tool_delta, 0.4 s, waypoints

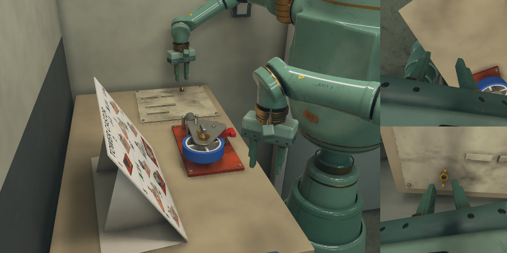R -37 563 1484, 1 100 1, -88 1 -47, 31. L 172 481 703, 0 100 0, -88 0 48, 49. Base. Camera 625, 0 47 88, 100 0 0

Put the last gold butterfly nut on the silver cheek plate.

R500501510499500496500 L500500500
